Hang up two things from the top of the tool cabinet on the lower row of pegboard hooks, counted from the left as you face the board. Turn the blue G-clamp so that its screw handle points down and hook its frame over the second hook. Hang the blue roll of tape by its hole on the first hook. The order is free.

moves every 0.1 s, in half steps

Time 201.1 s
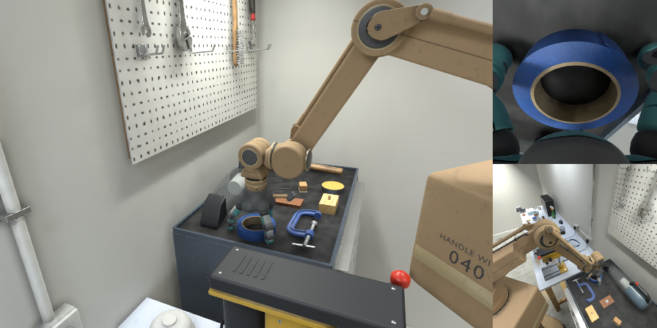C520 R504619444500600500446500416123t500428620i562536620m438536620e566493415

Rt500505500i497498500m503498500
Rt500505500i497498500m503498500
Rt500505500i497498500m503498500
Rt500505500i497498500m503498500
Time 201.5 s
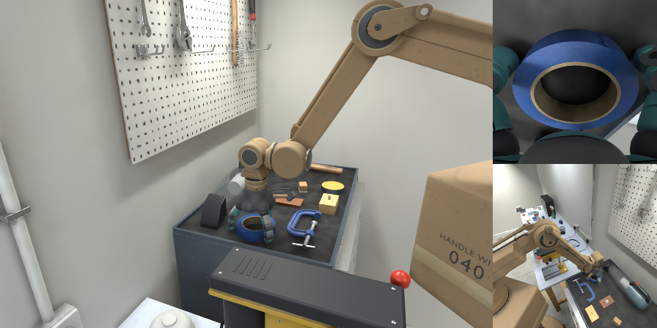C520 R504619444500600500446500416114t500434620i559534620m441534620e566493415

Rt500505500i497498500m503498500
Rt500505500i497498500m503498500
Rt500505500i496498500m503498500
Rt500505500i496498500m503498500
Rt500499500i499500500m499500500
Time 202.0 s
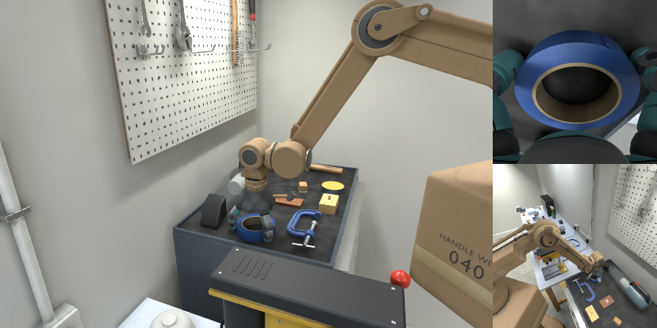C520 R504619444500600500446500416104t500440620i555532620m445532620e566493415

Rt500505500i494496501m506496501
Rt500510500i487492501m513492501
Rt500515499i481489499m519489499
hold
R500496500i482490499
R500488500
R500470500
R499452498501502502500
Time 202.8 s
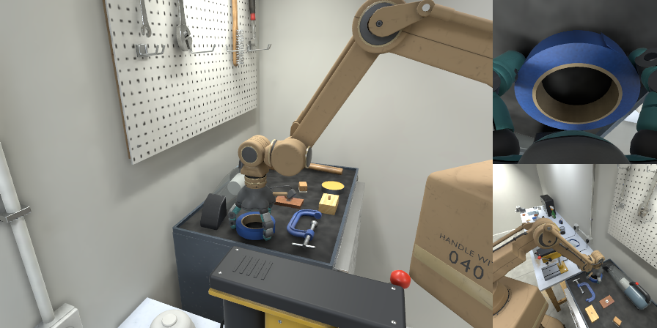C520 R504616444500600500446500416103t500441620i555532620m445531620e566490414

R497434497502504506500
R491422495505508511500
R482418492508512519500
R477418490512516523500
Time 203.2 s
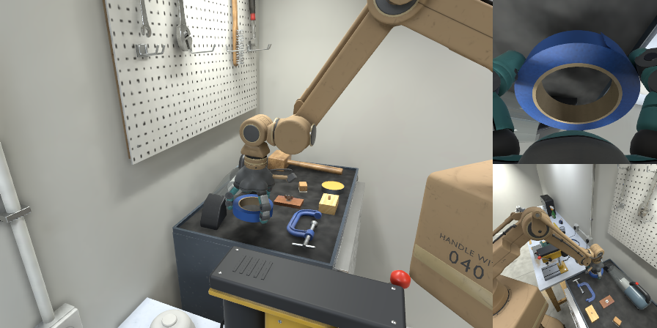C520 R502601443492600504441498419103t500441620i555532620m445531620e571477411

R476420488513518527500
R476422488512520530500
R474424489512522530500
R474424489510522530500
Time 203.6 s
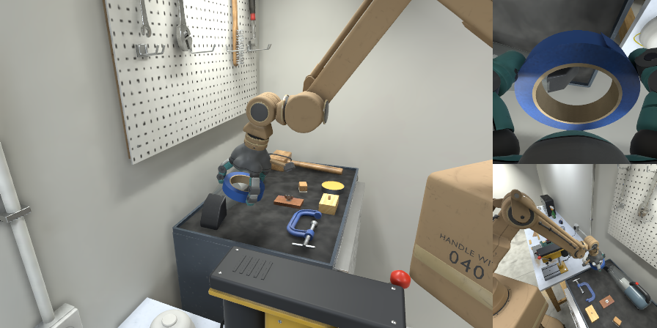C520 R496584440474595515430492429103t500441620i555532620m445531620e578464405

R474426489510520530500
R476428488510520530500
R477430490510520530500
R475432491508520531500
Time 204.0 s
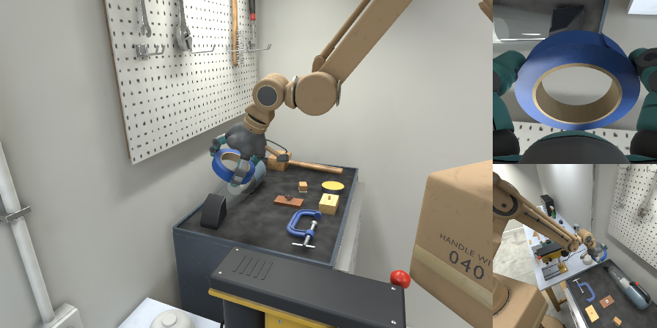C520 R490568438457586527423481439103t500441620i555532620m445531620e585454399

R475434491507518532500
R477434490507518534500
R478434489505516534500
R478434489505516534500
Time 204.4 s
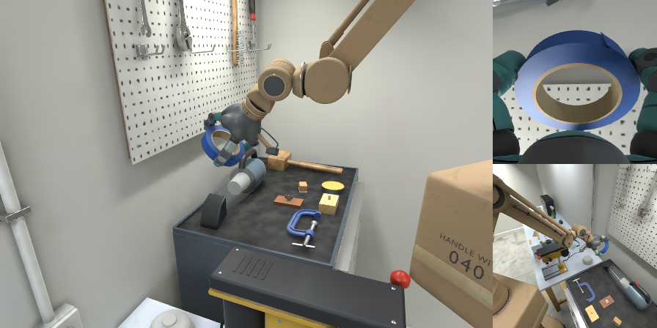C520 R485554436442572538422465448103t500441620i555532620m446531620e590449394

R477434490504514535500
R477436490502512536500
R477436492502510536500
R479436491500510537500
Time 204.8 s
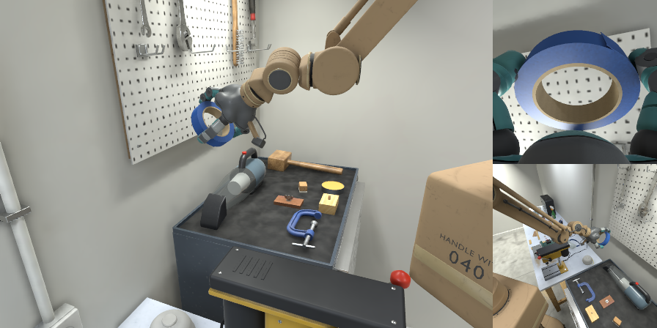C520 R480540434430555545429446455103t500441620i555532620m446531620e594445391

R478438489500508537500
R479438491498504538500
R477436492496502538500
R477434492496500538500
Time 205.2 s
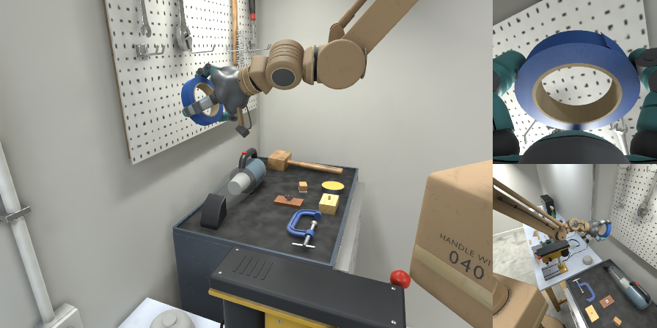C520 R475527432419535547445428459103t500441620i555532620m446531620e597444389

R477434490494498537500
R477434490493494535500
R472434494492492533500
R470438500492492529500
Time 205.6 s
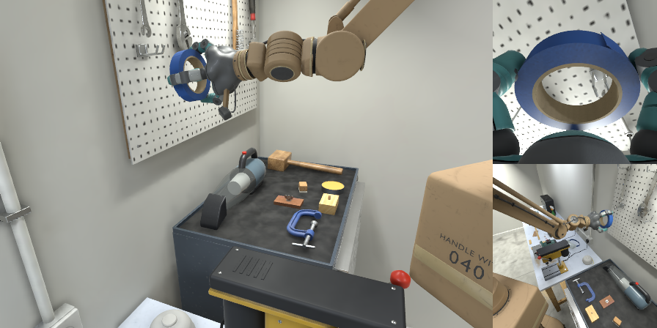C520 R469512430411516543466414462103t500441620i555532620m446531620e598443389

R467450505493494520500
R468460507496494512500
R475474508499496507500
R484486509
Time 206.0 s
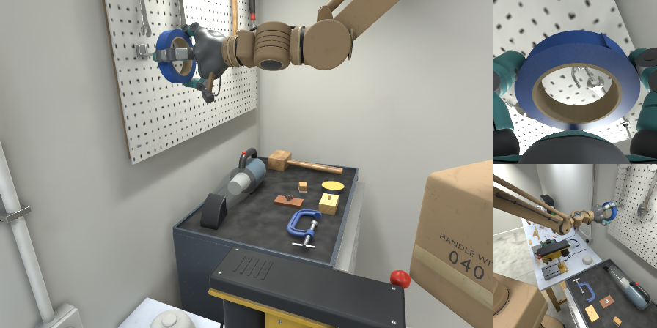C520 R463504431408508539477410464103t500441620i555532620m446531620e598443389

R492494506
hold
R502498499
hold
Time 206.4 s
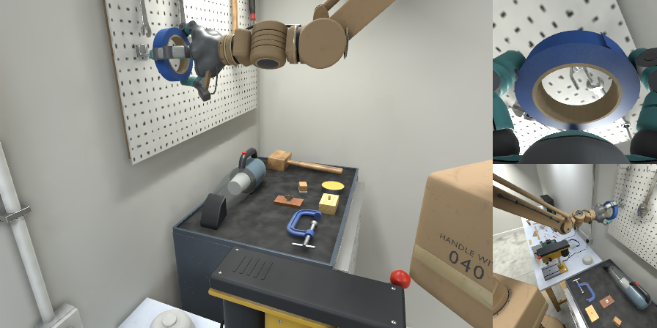C520 R461503432408507539477410464103t500441620i555532620m446531620e597443390

hold
hold
R494500502
R486500508
R476502514
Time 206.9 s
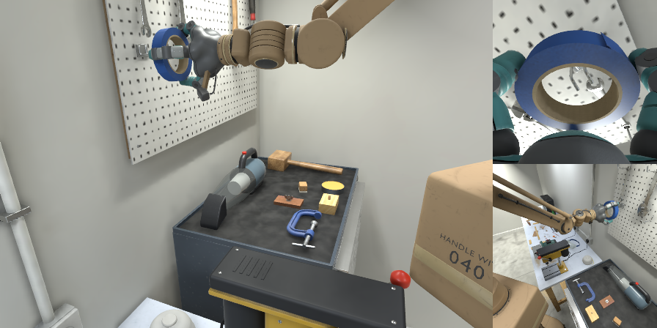C520 R460503432408507539478410464103t500441620i555532620m446531620e596444390

R466504518
R462506518
R464508517
R473514513
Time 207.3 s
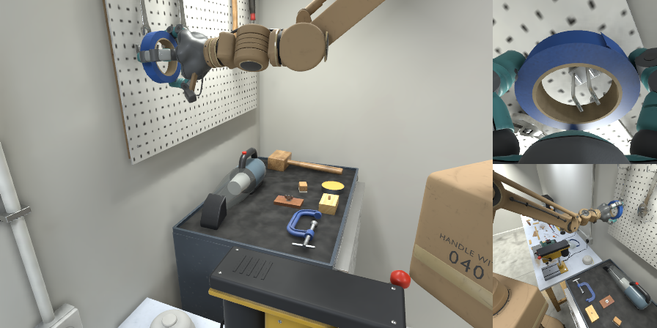C520 R452505436408507539477410464103t500441620i555532620m446531620e590448392

R482518509
R490522506
R495522504
R496516502
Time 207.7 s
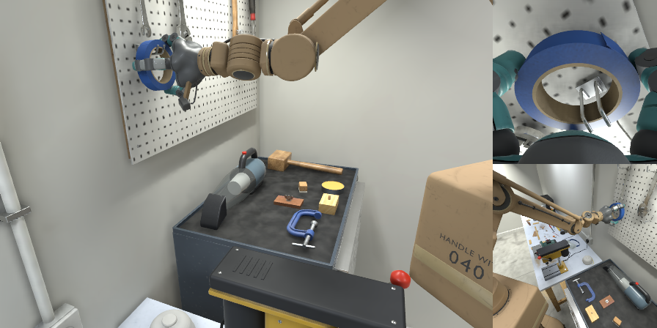C520 R449509438408507539478410464103t500441620i555532620m446531620e586452394

R498510501
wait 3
Rt500510500i487493500m513492500
Rt500503500i495498500m505497500
Rt500499500i500500501m500500501
Ri501500500m499500500
